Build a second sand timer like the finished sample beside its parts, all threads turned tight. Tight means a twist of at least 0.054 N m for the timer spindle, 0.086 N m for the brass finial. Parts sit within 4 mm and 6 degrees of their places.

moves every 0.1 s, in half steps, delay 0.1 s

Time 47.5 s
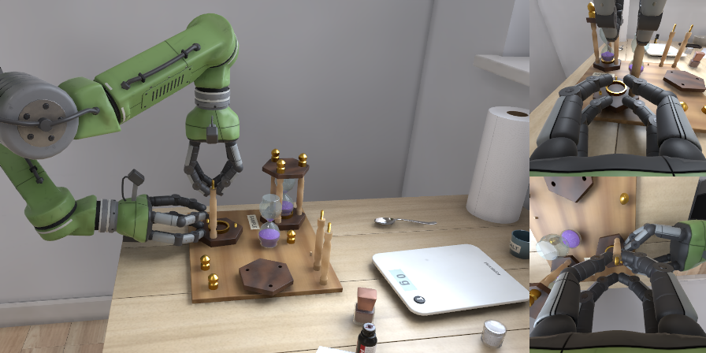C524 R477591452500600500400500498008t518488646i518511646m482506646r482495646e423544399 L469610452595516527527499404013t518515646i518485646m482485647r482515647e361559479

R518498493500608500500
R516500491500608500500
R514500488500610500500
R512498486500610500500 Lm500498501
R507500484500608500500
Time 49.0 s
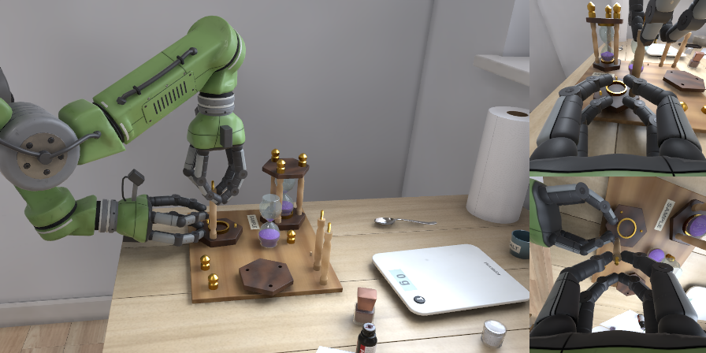C524 R479591444500600500590500543008t518487646i518511646m482506646r482495646e424553396 L469610452595516527527499404013t518515646i518485646m482485646r482515647e361559479

R500500500t500499500i500502500m500502500r500499500
R500500500500500502500t500498499i500502499m500502499r500498499
Rt500498499i500503499m500502499r500497499
Rt500496500i500504500m500508500r500491500 Lm500498501
Rm500509501r500491501
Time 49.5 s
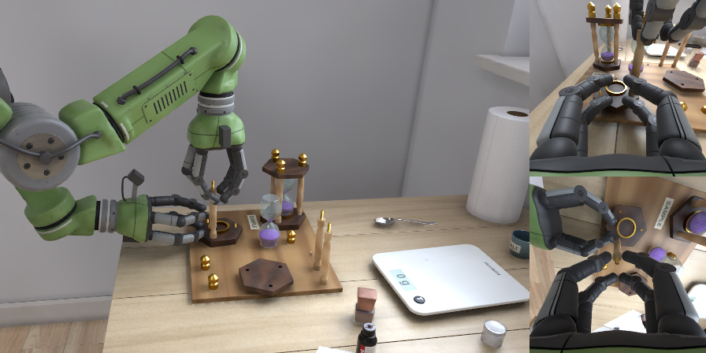C524 R479591444500600500591500541015t518484646i518515646m482509645r482491645e424553396 L469610452595516527527499404013t518515646i518485646m482485646r482515647e361560479

R502500500500488500500t500499501r500492501
R506500502500468500500 Lr500500499
R508502506500440500500i500501500
R510502510500414500500
R510500512500398500500
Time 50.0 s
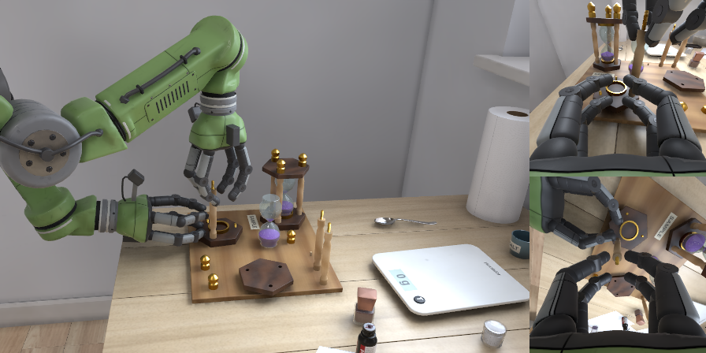C524 R480591444500600500573500568019t518482647i518518647m482517646r482482646e425552396 L469610452595516527527499404013t518515646i518485646m482485647r482515646e361560479

R508500514500392500500
R507500516500390500500
R503500516502390500500
R499500516502390500500
R494500514500390500500
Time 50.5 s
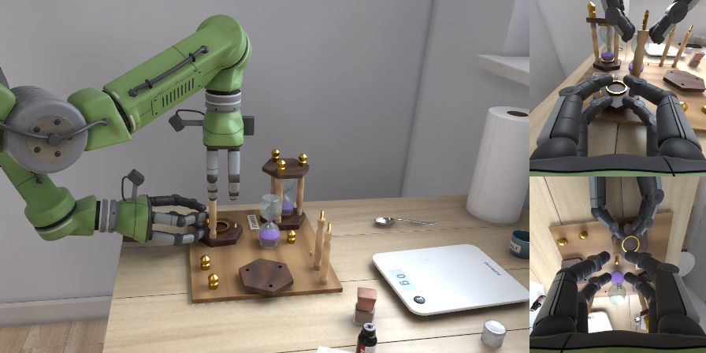C524 R481591448500600500481500598020t518482647i518518647m482517646r482482646e426548398 L469610452595516527527499404013t518515646i518485646m482485647r482515646e361560479

R492500514500392500500 Lr500500501
R490500512500392500500 Lm500498502
R488500508500390500500
R486500506500390500500
R484500503500390500500
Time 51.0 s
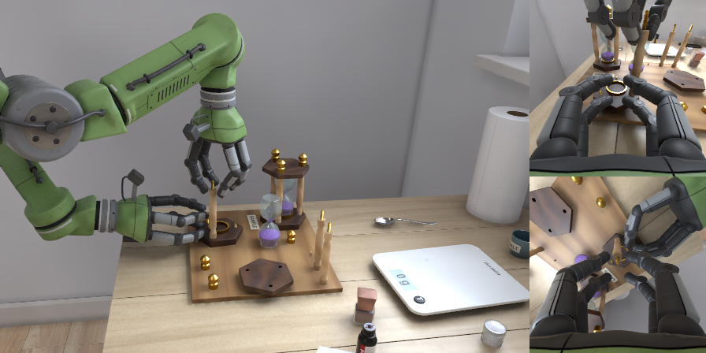C524 R478591452500600500406500535020t518482647i518518647m482517646r482482646e425545399 L469610452595516527527499404013t518515646i518485646m482485647r482515647e361560479

R484500501500392500500 Lm500497501
R486502496500392500500
R486502492500390500500
R488500490500390500500 Lm500497500
R490500488500390500500
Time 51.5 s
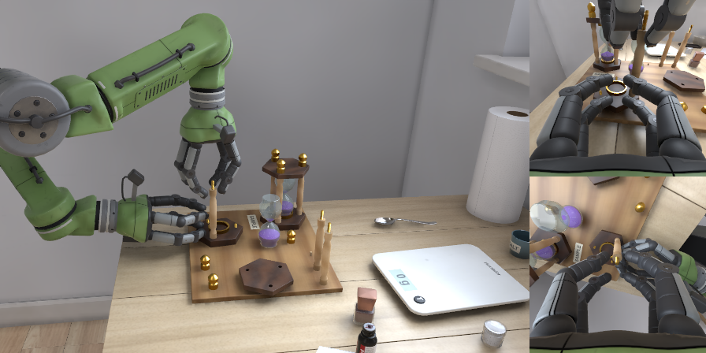C524 R474591451500600500421500439020t518482647i518518647m482517646r482482646e421543397 L469610452595516527527499404013t518515646i518485646m482485647r482515647e361560479

R492500486500390502500 Lr500501499
R495500484500392502500
R499500482500392500500
R501502482500390500500
R504500486500402500500t500505500i500495500m500496500r500505500
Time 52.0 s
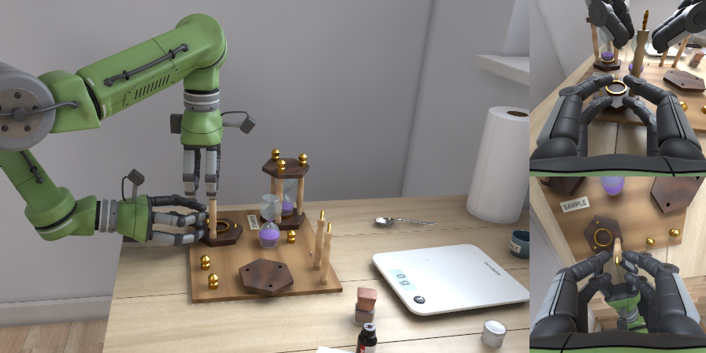C524 R472591447500600500511500401020t518482647i518518647m482517646r482482646e419540394 L469610452595516527527499404013t518515646i518485646m482485646r482515646e361560479

R504500490500426500500
R504500494500454500500t500505500i500495500m500496500 Lr500501501
R504502496t500505500i500495500m500495500r500505500e498480498 Le498504500
R502500498500496500500t501500500i500499500r500505500
Rm500495500r500505500
